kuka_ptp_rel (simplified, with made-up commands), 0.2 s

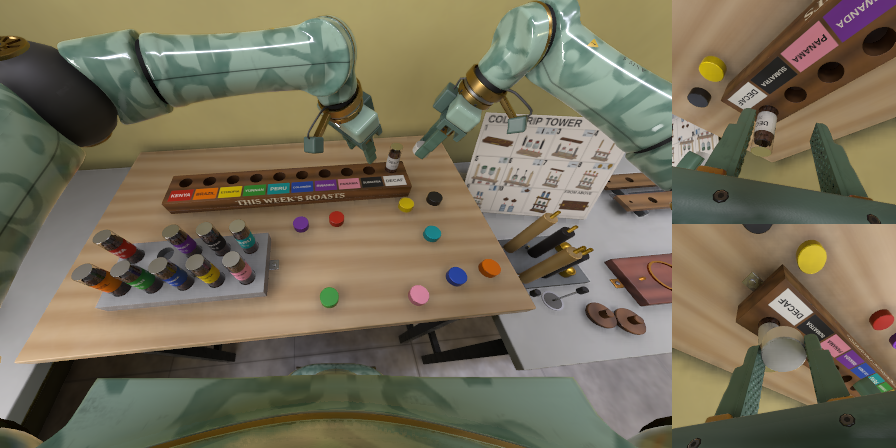R joints 89 45 -67 94 -122 101 130, 567 -191 148, 16 34 -93, -91 42 0, 36. L joints 105 13 -93 87 106 -77 46, 559 -56 145, 28 -33 -90, 79 62 1, 49. Torso joints 279. Base. Head 0 56. Camera 162 0 452, 56 0 -83, 0 -100 0

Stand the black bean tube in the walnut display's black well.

R: PTP_REL {A1 1.17, A2 -5.06, A3 -0.96, A4 -6.62, A5 -0.75, A6 -0.32, A7 -1.45}
R: GRIP(27.3)
L: PTP_REL {A1 0.11, A2 8.36, A3 0.41, A4 10.30, A5 0.54, A6 -0.47, A7 -1.53}
